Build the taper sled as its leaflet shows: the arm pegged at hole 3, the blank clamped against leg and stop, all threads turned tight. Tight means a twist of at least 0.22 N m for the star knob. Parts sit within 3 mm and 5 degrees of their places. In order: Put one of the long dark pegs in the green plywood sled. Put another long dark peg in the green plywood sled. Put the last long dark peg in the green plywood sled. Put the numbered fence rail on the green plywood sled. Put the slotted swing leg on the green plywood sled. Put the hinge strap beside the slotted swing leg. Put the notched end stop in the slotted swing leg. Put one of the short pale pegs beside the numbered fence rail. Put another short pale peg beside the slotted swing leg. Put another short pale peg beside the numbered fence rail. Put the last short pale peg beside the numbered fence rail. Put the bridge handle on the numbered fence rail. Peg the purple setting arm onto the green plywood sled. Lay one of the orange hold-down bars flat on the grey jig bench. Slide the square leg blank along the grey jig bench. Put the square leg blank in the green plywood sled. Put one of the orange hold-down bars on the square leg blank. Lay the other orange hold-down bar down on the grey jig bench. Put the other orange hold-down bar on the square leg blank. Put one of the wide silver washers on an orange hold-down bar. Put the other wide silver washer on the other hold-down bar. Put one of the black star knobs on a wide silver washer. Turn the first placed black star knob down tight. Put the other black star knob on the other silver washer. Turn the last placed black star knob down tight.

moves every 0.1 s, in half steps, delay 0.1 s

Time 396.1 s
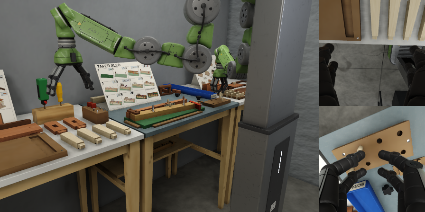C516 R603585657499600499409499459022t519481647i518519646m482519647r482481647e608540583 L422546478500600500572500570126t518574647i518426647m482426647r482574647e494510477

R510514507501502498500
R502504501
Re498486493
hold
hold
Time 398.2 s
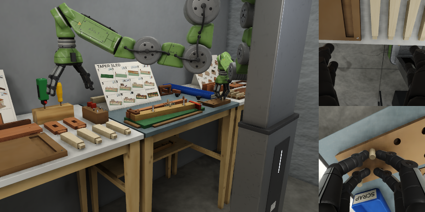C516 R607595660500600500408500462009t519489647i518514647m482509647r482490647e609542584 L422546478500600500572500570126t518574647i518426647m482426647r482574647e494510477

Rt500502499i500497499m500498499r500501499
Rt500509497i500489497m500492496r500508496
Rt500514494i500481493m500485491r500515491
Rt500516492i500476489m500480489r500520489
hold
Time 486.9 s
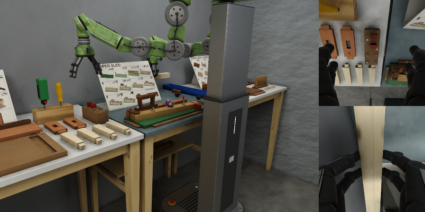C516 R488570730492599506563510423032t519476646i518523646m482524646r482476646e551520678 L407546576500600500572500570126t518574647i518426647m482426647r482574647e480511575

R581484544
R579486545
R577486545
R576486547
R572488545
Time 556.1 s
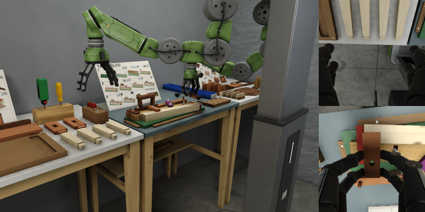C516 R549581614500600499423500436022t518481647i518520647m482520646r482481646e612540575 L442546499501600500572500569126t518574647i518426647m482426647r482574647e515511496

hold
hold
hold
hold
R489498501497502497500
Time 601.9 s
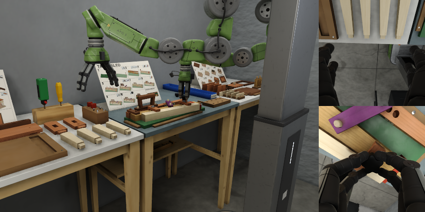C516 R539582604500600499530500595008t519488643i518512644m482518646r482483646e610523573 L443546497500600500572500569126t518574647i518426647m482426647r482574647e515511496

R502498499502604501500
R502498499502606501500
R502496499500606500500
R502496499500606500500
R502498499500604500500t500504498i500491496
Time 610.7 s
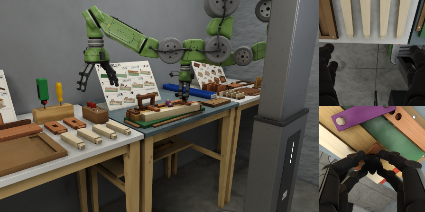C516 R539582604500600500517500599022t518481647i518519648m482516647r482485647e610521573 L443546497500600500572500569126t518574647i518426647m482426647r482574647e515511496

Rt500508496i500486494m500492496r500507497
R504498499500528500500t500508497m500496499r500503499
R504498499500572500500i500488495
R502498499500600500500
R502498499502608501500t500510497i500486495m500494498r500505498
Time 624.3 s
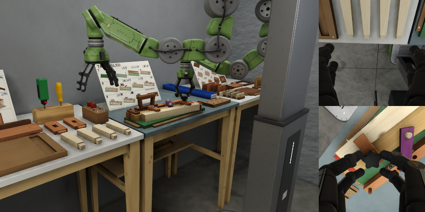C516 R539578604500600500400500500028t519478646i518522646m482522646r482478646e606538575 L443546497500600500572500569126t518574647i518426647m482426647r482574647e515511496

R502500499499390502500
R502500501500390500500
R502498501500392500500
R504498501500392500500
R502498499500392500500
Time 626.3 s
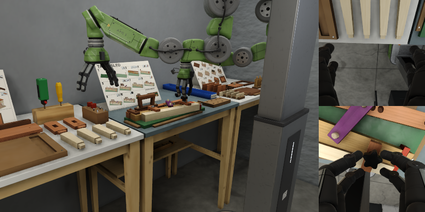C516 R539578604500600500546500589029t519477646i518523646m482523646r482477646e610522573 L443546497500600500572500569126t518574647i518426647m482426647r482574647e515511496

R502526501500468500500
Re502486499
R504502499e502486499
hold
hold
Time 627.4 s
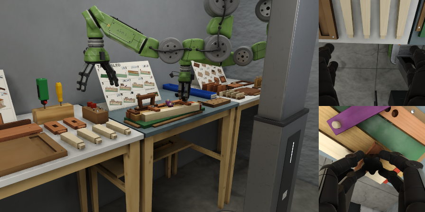C516 R539583604500600500527500596024t519480647i518520647m482519646r482480646e610521573 L443546497500600500572500569126t518574647i518426647m482426647r482574647e515511496

Rm500496500r500504500
Rm500496500r500504500
Rm500496500r500504500
Ri500499500m500496500r500504500
Rm500495500r500505500
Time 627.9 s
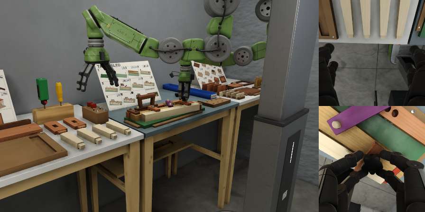C516 R539583604500600500527500596027t519479646i518521647m482514647r482486646e610521573 L443546497500600500572500569126t518574647i518426647m482426647r482574647e515511496

Rm500501500r500505500
Rt500501500i500498499m500498499r500501499
Rt500511496i500483493m500483492r500516492
Rt500521491i500469485m500469483r500529483
Rt500522490i500468484m500468481r500531482
Rt499516493i500475489m500474486r500525486
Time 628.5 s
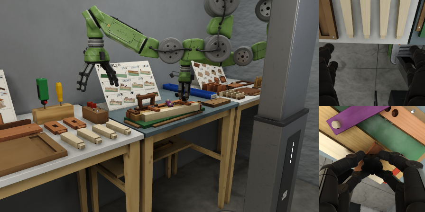C516 R539583604500600500527500596019t519482645i518518645m482511646r482490646e610521573 L443546497500600500572500569126t518574647i518426647m482426647r482574647e515511496

R502496499500528500500
R502496499500572500500
R502498499502600501500
R502498499502606501500t500519492i500472487m500471484r500528484
R502496499500608500500t500521490i500469484m500468481r500531481
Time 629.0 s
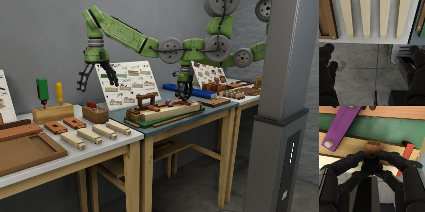C516 R539583604500600500566500575020t519482645i518517645m482511646r482490646e610523573 L443546497500600500572500569126t518574647i518426647m482426647r482574647e515511496

R502496501500608500500t499524489i500465481m500465478r500534478
R502498501500608500500
R502496501500606500500
R502496501500608500500
R502496501502608501500
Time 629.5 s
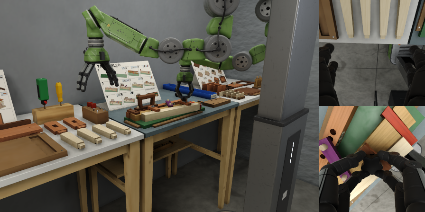C516 R539583604500600500598500482019t519482645i518517645m482510646r482490645e609527573 L443546497500600500572500569126t518574647i518426647m482426647r482574647e515511496

R502496501500608500500
R502496501500606500500
R502496499500606500500
R504496499500608500500
R504498501500608500500
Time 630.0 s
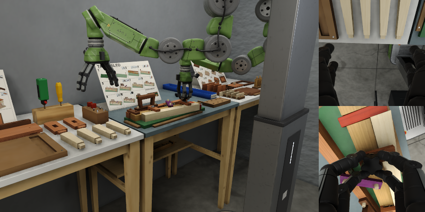C516 R539583604500600500526500404019t519482645i518517645m482510646r482490645e609532573 L443546497500600500572500569126t518574647i518426647m482426647r482574647e515511496

R504498499500608500500
R504496499500608500500
R502496499498608499500e493506504
R504496499498608499500
R504496499500608500500
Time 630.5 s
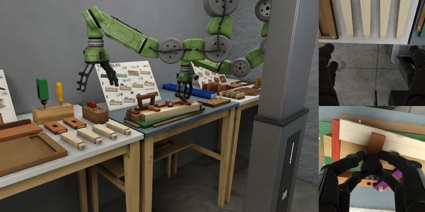C516 R539583604500600500431500428019t519482645i518517645m482510646r482490645e608535574 L443546497500600500572500569126t518574647i518426647m482426647r482574647e515511496

R502498499500606500500
R502498499500606500500
R504496499500596500500
R502496499500582500500
R502496499500564500500
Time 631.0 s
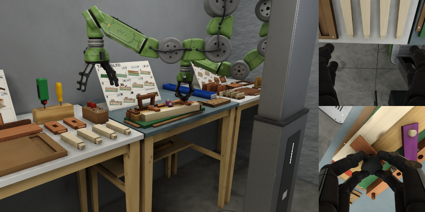C516 R539583604500600500401500515019t519482645i518517645m482510646r482490645e608539574 L443546497500600500572500569126t518574647i518426647m482426647r482574647e515511496

R503496497499550502500
R503496497499532502500
R502496499500512500500
hold
hold
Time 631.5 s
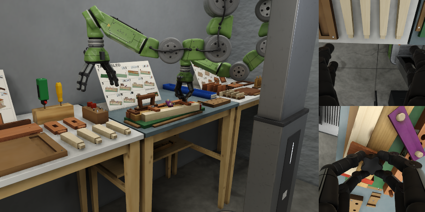C516 R539583604500600500411500546019t519482645i518517645m482510646r482490645e607540574 L443546497500600500572500569126t518574647i518426647m482426647r482574647e515511496

R503496497500528500500t499522489i500468483m500467479r500533479
R503498497500558500500t499524488i500466482m500466478r500534478
R502498499500568500500
R502496499499564502500
R502496499499540502500
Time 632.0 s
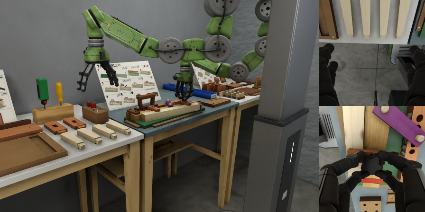C516 R539583604500600500437500577019t519482645i518517645m482510646r482490645e607541574 L443546497500600500572500569126t518574647i518426647m482426647r482574647e515511496

R502496499500514500500
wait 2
Rt500512495i500482493m500481491r500519491
Rt500499500i500499500m500499500r500501500
Ri500501500m500501500r500499500
Rt500499500i500501500m500501500r500499500
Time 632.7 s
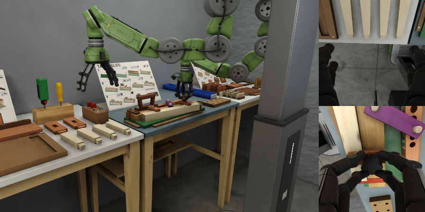C516 R539583604500600500446500584020t519482645i518518646m482511646r482489646e607542574 L443546497500600500572500569126t518574647i518426647m482426647r482574647e515511496

Rt500499499i500501499m500501499r500499499
R502500499t500498499i500502499m500501499r500498499
Rt500497500i500503499m500502499r500497499
R502498499m500503500r500496500
Rt500500501i500501500
Rt500503500i500499500m500501500
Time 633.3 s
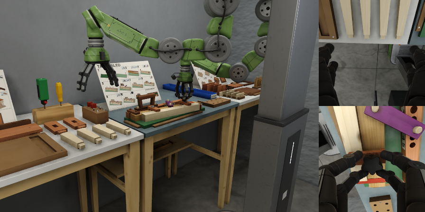C516 R539583604500600500446500584029t519478645i518522645m482515646r482486645e607542574 L443546497500600500572500569126t518574647i518426647m482426647r482574647e515511496

R502490499500492500500
R502474501500480500500
R502470501500458500500
R504484499500434500500m500499500r500501500
R504496501500420500500t500498501i500500501m500506501r500495501
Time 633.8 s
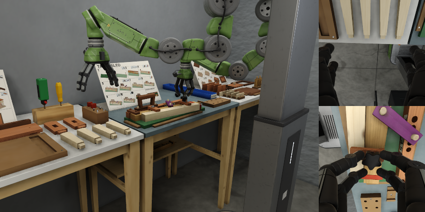C516 R539579604500600500432500574025t519480645i518521645m482516646r482483646e606540575 L443546497500600500572500569126t518574647i518426647m482426647r482574647e515511496

R504498501500414500500t499498501i500501501r500494501
R502498501500412500500t499497501m500506501
R502500499500412500500m500503500
R502508501500426500500
R502524501500446500500m500501500r500499500
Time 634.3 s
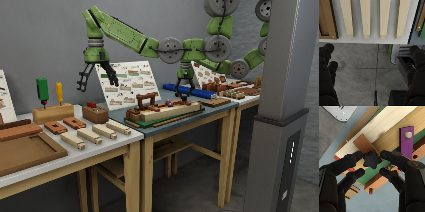C516 R539578604500600500400500495029t518477646i518522646m482522647r482478646e607537574 L443546497500600500572500569126t518574647i518426647m482426647r482574647e515511496

R504528499499468502500
R504514499499488502500i500501500
hold
R502498501500500500500
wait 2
Rt500505500i500496500m500495500r500505500
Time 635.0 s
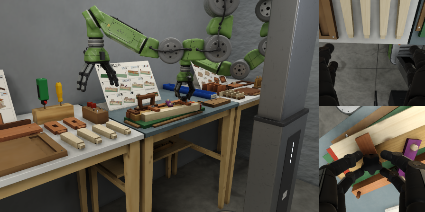C516 R539583604500600500403500475030t518477647i518523646m482523647r482477646e608538574 L443546497500600500572500569126t518574647i518426647m482426647r482574647e515511496

hold
Rt500505500i500496500m500495500
Rt500499500i500496500m500495500r500505500
R502500499i500496500m500495500r500505500
Ri500501500m500495500r500505500
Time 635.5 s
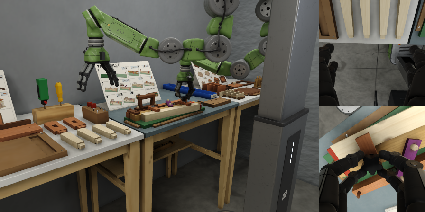C516 R539583604500600500403500475024t518479647i518519647m482516647r482483647e608538574 L443546497500600500572500569126t518574647i518426647m482426647r482574647e515511496

Ri500501500m500495500r500505500
Rm500494500r500506500
Rm500494500r500506500
Rm500499499r500504499
Rt500511496i500486495m500485493r500516493
Rt500521491i500472487m500471483r500529483
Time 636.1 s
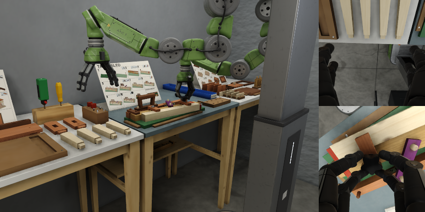C516 R539583604500600500403500475025t518479647i518520647m482512648r482487648e608538574 L443546497500600500572500569126t518574647i518426647m482426647r482574647e515511496

Rt500527487i500463480m500462475r500538475
Rt500519492i500472487m500469483r500530483
R504496501500516500500t500517493i500476489m500472485r500527485
R504496501500544500500
R504498501500562500500t500518492i500474487m500470483r500529484
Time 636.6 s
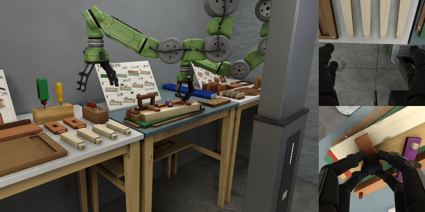C516 R539583604500600500402500479018t519482646i518516646m482511646r482489646e608538574 L443546497500600500572500569126t518574647i518426647m482426647r482574647e515511496

R504498501500568500500t500520491i500471485m500467480r500532481
R504496501500554500500t499518492i500474487m500471483r500529483
Rr500528484e502490499
R504496499500506500500t499520491i500471485m500467480r500532481
Rt500523489i500467482m500464477r500535478
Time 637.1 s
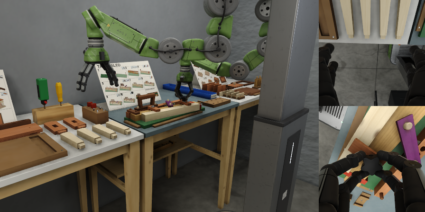C516 R539583604500600499404500526018t519482646i518516646m482511646r482489646e608539574 L443546497500600500572500569126t518574647i518426647m482426647r482574647e515511496

Rt500524488i500466480m500463475r500536476
R504498499i500466481
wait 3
Rt499514494i500478490m500476488r500523488
Rt500503499i500496499m500496499r500504499
Rt500499500i500501500m500501500r500499500
Rt500499500i500501500m500501500r500499500
Rt500499499i500501499m500501499r500498499
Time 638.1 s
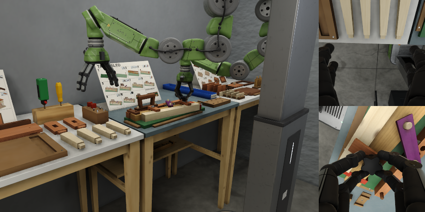C516 R539583604500600500404500527022t519481646i518519646m482513647r482488647e608539574 L443546497500600500572500569126t518574647i518426647m482426647r482574647e515511496

Rt500498500i500501500m500501500r500498500
Rt500495500i500504500m500507499r500491500
Rt500494501i500505501m500511500r500488500
Rt499496501i500505501m500512500r500487500
Rt499500501i500501500m500506500r500494500
R502492501500496500500t500502500i500499500m500501500r500499500
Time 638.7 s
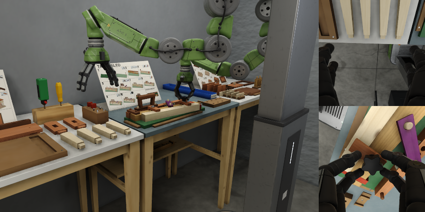C516 R539583604500600499404500527034t519475646i518524647m482524647r482475646e608539574 L443546497500600500572500569126t518574647i518426647m482426647r482574647e515511496

R502476501502482501500t500502500r500502500
R504468501501460502500
R504480501500428500500m500499500
R504494501498406499500
R502498501500398500500
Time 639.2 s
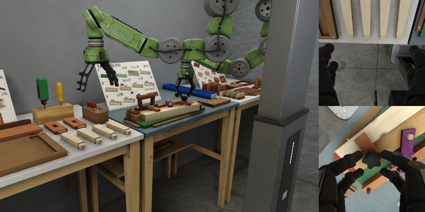C516 R539578604500600500401500486030t518477646i518523646m482524646r482476646e608536574 L443546497500600500572500569126t518574647i518426647m482426647r482574647e515511496

R502500501500396500500
R502500499500394500500
R504500499500396500500
R504498499500396500500
R502498501500396500500
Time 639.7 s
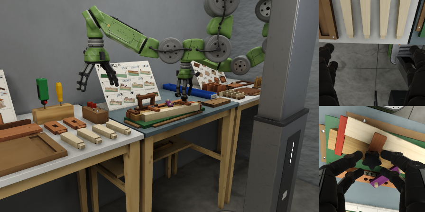C516 R539578604500600500458500409030t518477646i518523646m482523646r482477646e608533574 L443546497500600500572500569126t518574647i518426647m482426647r482574647e515511496

R502500501500398500500
R502498499499396502500
R504498499499396502500
R504498501500396500500
R504500501500398500500
